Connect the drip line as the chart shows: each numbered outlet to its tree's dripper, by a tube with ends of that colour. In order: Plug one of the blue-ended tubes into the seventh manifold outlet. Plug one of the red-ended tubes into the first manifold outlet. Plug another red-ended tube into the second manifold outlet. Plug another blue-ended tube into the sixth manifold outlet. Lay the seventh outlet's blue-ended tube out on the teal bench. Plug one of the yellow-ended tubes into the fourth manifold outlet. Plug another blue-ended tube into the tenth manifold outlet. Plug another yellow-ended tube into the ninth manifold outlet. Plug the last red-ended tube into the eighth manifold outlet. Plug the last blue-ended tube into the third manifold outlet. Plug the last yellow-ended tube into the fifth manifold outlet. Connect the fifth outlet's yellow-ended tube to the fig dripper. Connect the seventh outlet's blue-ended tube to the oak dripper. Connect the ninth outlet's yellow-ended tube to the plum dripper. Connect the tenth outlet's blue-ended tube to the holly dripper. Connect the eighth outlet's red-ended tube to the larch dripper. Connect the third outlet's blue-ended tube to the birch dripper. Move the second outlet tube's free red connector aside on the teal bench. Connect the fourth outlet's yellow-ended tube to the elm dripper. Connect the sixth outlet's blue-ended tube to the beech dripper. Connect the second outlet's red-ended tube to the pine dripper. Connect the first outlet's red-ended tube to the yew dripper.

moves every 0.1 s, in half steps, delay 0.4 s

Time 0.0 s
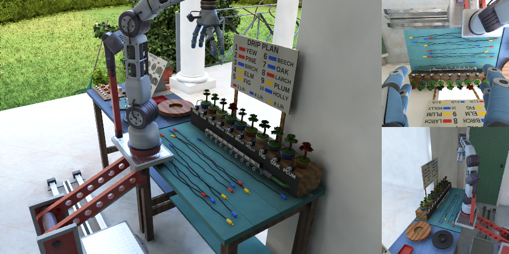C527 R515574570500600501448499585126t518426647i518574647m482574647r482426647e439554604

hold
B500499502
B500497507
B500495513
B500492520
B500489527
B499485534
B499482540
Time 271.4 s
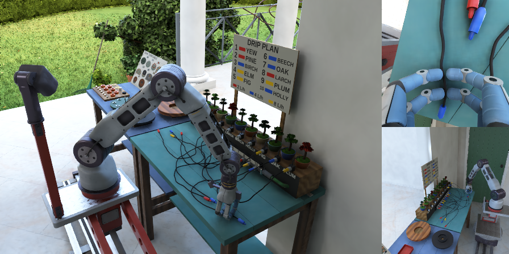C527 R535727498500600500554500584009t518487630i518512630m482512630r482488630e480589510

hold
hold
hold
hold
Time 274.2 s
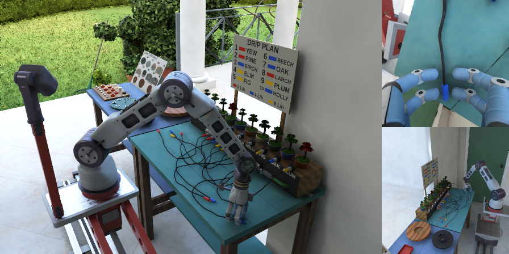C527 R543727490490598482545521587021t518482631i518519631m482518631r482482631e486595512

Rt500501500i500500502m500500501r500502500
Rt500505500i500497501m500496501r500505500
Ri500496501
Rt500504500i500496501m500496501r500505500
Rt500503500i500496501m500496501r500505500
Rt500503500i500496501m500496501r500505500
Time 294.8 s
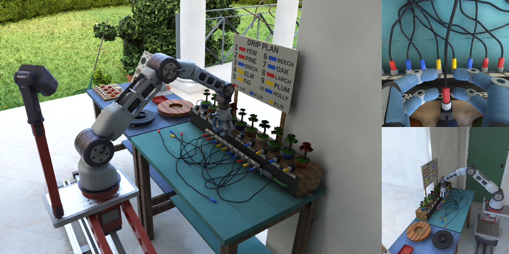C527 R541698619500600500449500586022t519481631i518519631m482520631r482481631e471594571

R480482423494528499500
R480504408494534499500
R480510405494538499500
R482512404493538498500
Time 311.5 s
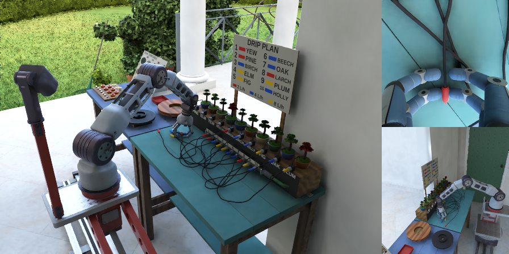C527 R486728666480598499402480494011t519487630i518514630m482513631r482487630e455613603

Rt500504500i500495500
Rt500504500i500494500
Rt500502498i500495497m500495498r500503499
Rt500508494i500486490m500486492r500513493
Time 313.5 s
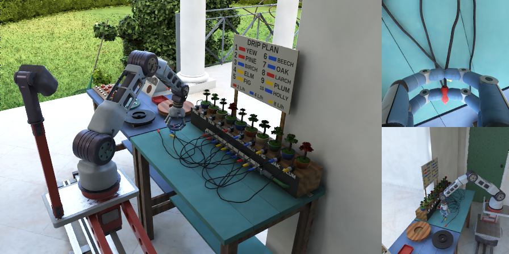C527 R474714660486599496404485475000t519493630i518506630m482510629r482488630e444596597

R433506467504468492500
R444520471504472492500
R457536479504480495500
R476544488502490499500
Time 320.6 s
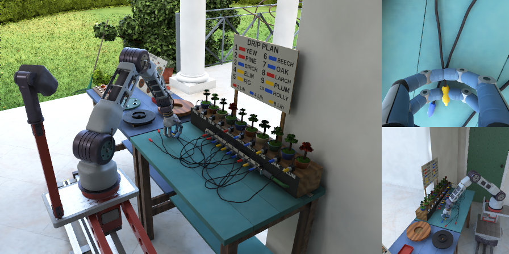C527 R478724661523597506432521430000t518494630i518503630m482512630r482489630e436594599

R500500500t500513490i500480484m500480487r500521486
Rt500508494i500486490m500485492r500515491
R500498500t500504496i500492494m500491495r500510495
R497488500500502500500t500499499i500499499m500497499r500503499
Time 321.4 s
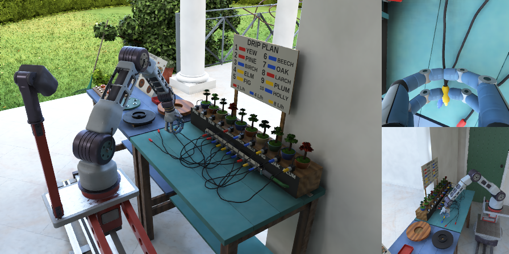C527 R480718663523597506432521430000t519493630i518503630m482512630r482489630e436592597

R514480505498536504500
R515486507498536504500
R514486505498536504500
R515488504499536506500
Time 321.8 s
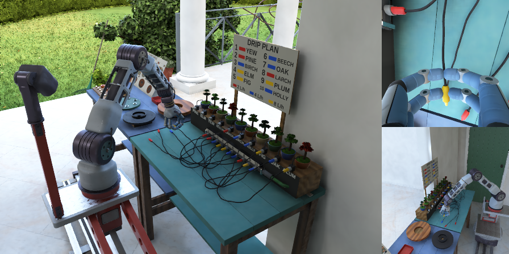C527 R480711663523597503423520439000t519491630i518505630m482512630r482488631e435589596

R514488505501538504500
R515486507501538504500
R515486507501536504500i500498499
R516486505501536504500
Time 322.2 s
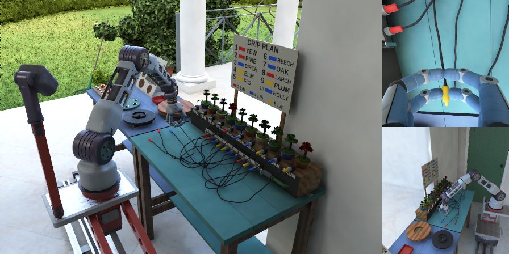C527 R482708663519598496409516461000t519491630i518505630m482512630r482488631e437591597

R514488505501536504500
R515486504501536504500
R515486504501538504500t500502500
R515486504501536504500
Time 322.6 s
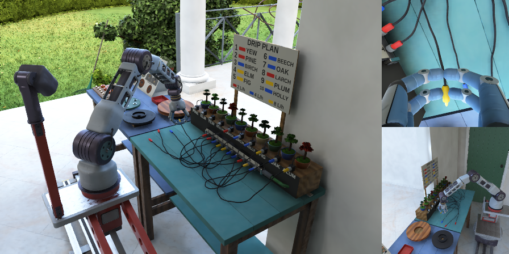C527 R485705665514599492402513488000t519491630i518505630m482512630r482488631e439594598

R514488505501536504500
R515486504502536503500
R515486504502538503500
R515486504502538503500
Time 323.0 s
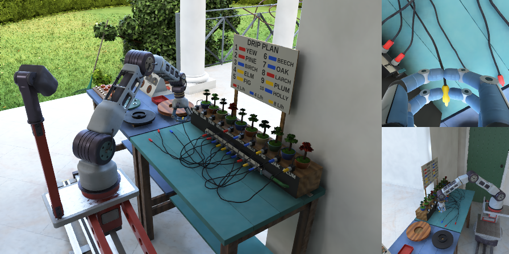C527 R488702665509599489402510515000t519492630i518505630m482512630r482488631e442597599

R515488507502536503500
R514486505504536505500
R515486504504536505500
R515486504504536502500
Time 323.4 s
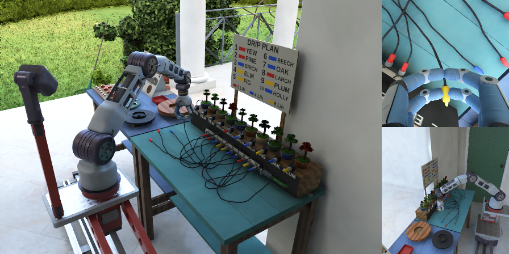C527 R491699666503599489409507541000t519492630i518505630m482512630r482488631e445599599

R514486505504536502500
R514486505504538502500
R516488505504536502500
R522496509504530502500
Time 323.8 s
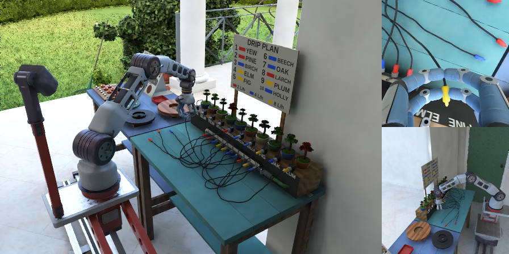C527 R494696667498600491423504564000t519492630i518505630m482512630r482488631e448600598

R528504514504522502500
R529512516501512502500
R525514514
R514510509500502500500
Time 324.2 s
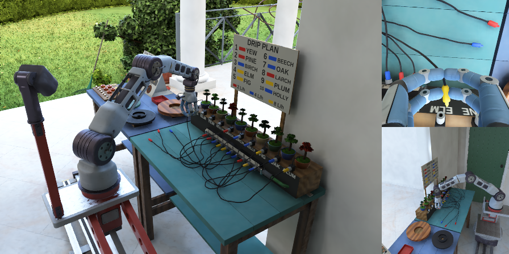C527 R497694669495600495443501582000t519492630i518505630m482512630r482488631e451601597

hold
hold
hold
hold
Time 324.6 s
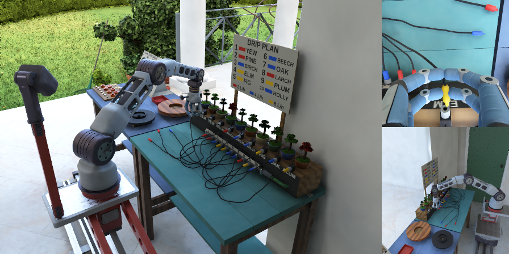C527 R503696672493600496450500586000t519492630i518505630m482512630r482488631e455607599

hold
hold
hold
hold
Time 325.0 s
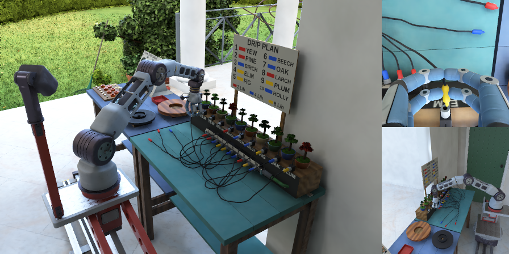C527 R503696672493600496450500587000t519492630i518505630m482512630r482488631e455608600

R500500500498500501500
R503500500496502505500
R506500501492504513500
R507500500490506517500
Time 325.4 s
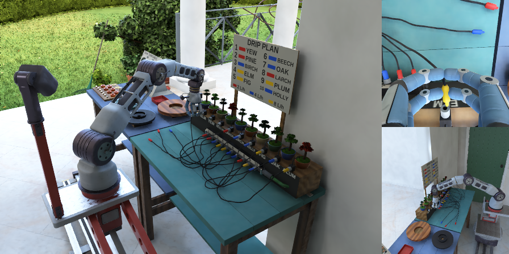C527 R503696672493600496450500587000t519492630i518505630m482512630r482488631e455608600

R507502502489506516500
R508502504492504513500
R511504504496502508500
R512502503
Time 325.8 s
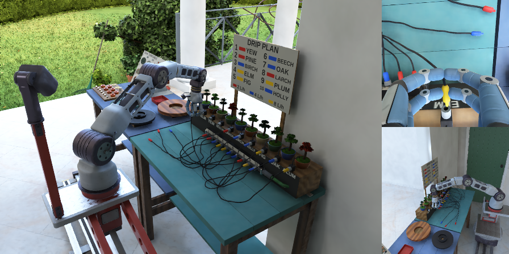C527 R504696672487599493452500587000t519492630i518505630m482512630r482488631e457612601

R510504507
R509502506
R505502504
hold
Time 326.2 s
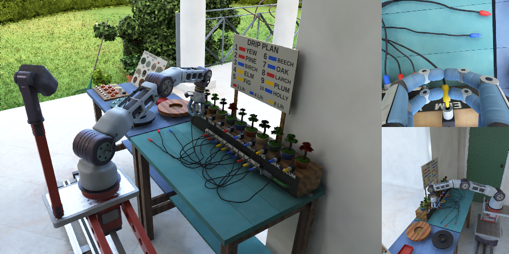C527 R505696672479597489454501589000t519492630i518505630m482512630r482488631e462624604

hold
hold
hold
hold
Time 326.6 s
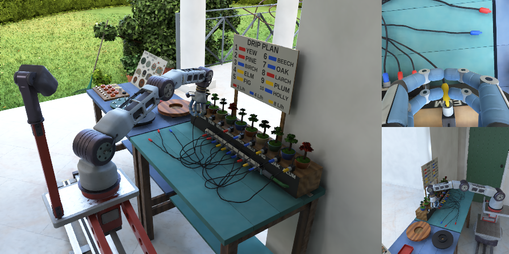C527 R507697673479597489454501589000t519492630i518505630m482512630r482488631e463629605

hold
hold
R493500498502500496500
R485498493504500492500
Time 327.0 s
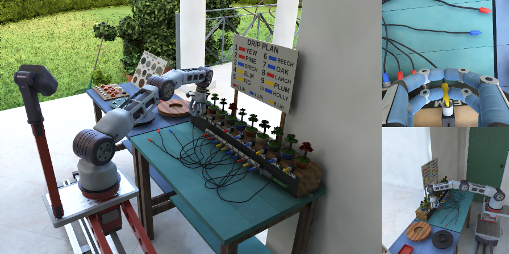C527 R507697673479597489454501589000t519492630i518505630m482512630r482488631e463629605

R476498488508496487500
R471504484511490484500
R473510487511480487500
R482520496510470490500
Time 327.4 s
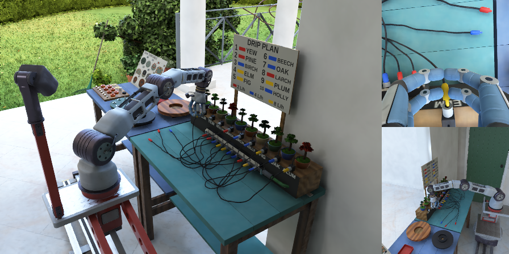C527 R506697673481598489454501589000t519492630i518505630m482512630r482488631e462627605

R486526501510464493500
R486524498510464493500
R486526498511466494500
R486526501512466496500
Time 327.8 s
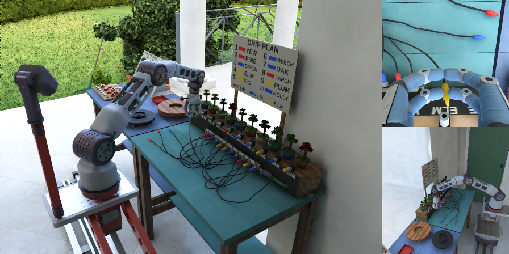C527 R501699671491599495445499583000t519492630i518505630m482512630r482489631e455609600

R486524501512464496500
R487524499512464496500
R486524498510464500500
R484524499507464502500
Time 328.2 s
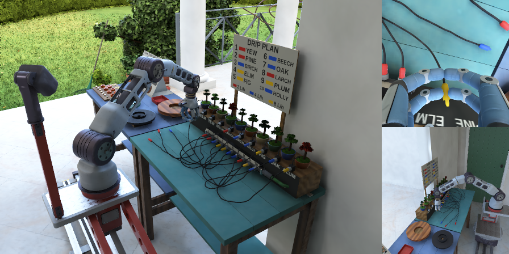C527 R498704671496600501425496566000t519492630i518505630m482512630r482489631e452604599

R484522499502464506500
R483522500499464508500
R484520502499464508500
R483520500499462508500
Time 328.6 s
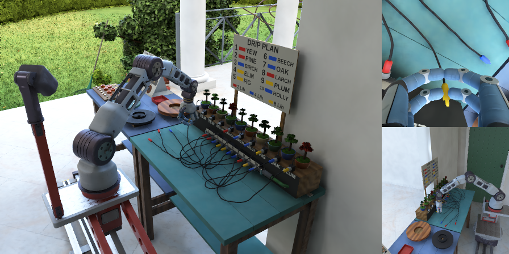C527 R495710671496600508410493543000t519492630i518505630m482512630r482489631e451601597

R484520499497462510500
R483522500496464511500
R484520502496464508500
R486522501495464506500
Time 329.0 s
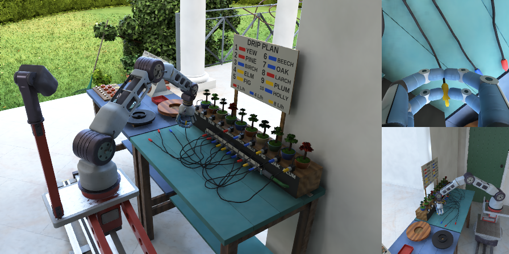C527 R491714671488599506402488518000t519492630i518505630m482512630r482489631e452604599

R490530500496470505500
R494540499498476501500
R497538500500482500500
R498530501500488500500t499501499
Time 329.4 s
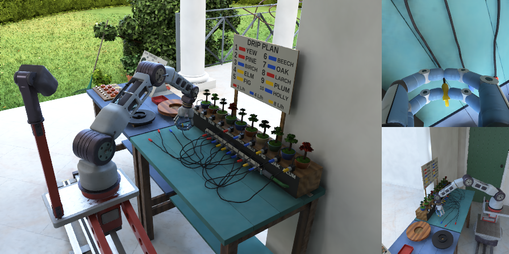C527 R488718671481598499402481491000t519492630i518505630m482512630r482489631e454610602

R501516502500494500500
Rt500501499
hold
Rt500507496i500489494m500489494r500511494
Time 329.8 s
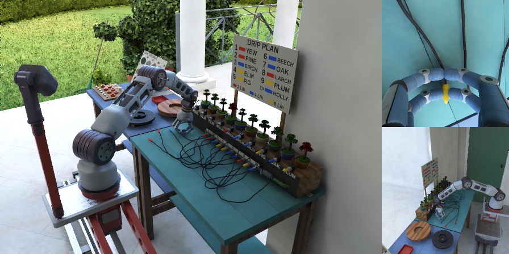C527 R486726671480598495405479475000t519492630i518505630m482512630r482489631e454616605

Rt500510494i500485490m500485491r500514491
Rt500505496i500492494m500490494r500510494
Rt500495500i500506499m500499498r500500498
Rt500489501i500515501m500506500r500493500
Rt500489502i500515502m500507501r500492501
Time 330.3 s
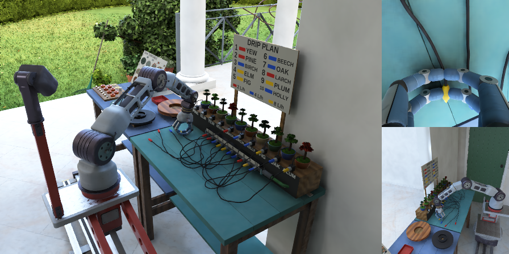C527 R486727671480598495406480473000t518493630i518504630m482512630r482489630e454618606

Rt500493501i500510502
Rr500497501
Rm500501500r500499500
hold
hold
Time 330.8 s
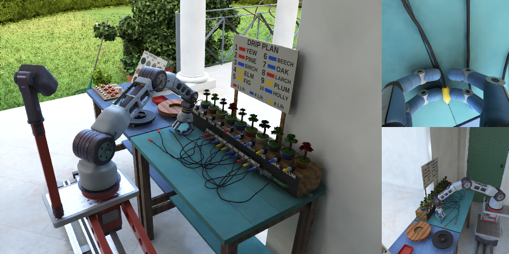C527 R487727671480598495406480474015t519484630i518514630m482515630r482485630e454618606

hold
hold
R500500500500496500500
R500498503500492500500
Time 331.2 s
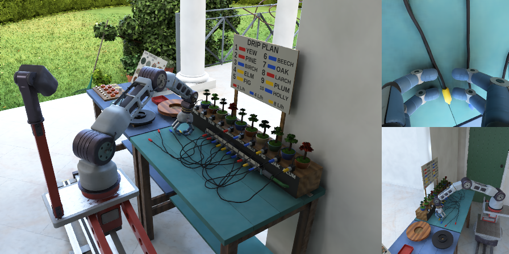C527 R486727671480598495406480474021t518481630i518518630m482518631r482482631e454618606

R501498504501484502500
R500500507501478502500
R500500507501476502500
R500500507502478499500
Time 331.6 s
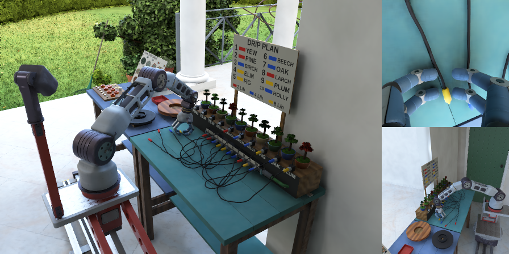C527 R487727671480598494406480472021t518481630i518518630m482518631r482481631e454618606

R501506504502486499500
R500514503500494500500
hold
hold
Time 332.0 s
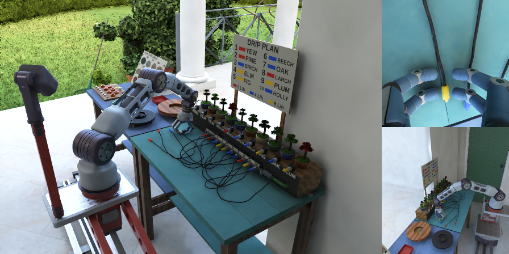C527 R487727672480598492412479458021t518481630i518518630m482518631r482481631e454620607

Rt500499502
hold
Rt500501502i500498500m500498500r500501501
Rt500504501i500495500m500495500r500504501
hold
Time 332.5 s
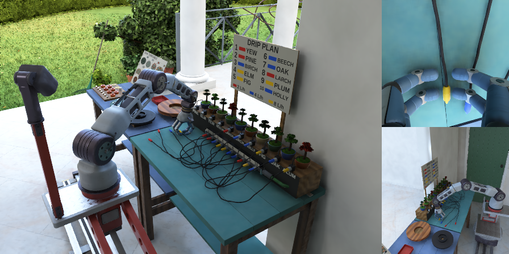C527 R487728673482598492414480453020t518482630i518518630m482518631r482482630e454621608

Rt500503501i500495500m500495500r500505500
Rt500503501i500495500m500495500r500505500
Ri500495500m500495500r500505500
Rt500503500i500495500m500500499r500499500
Rt500503500i500495500m500501499r500499500
Rt500504500i500495500
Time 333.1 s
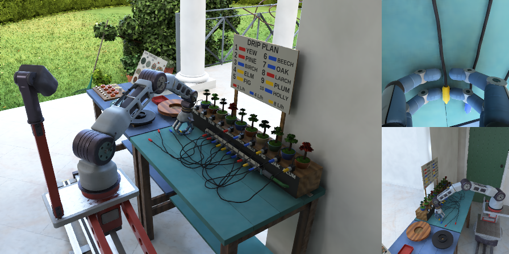C527 R487728673482598492414480453011t519486630i518513631m482514631r482486630e454621608

Ri500495500
Rt500504501i500494500
Rt500499500i500498499
Rt500506496i500489493m500490495r500510495
